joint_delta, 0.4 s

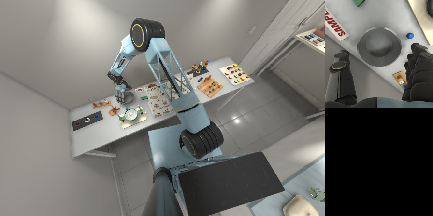R joints -16 60 26 90 -37 39 -86, 668 405 93, 0 0 -100, -83 56 0, 152, tips 0 -93 176, 30 91 178, 0 91 178, -30 91 178. Torso joints 702. Base. Camera 2 190 983, 44 -10 -89, -22 -97 0

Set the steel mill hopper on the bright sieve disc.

R491528487490490480506500i500500500m500500500r500501500 B500500500
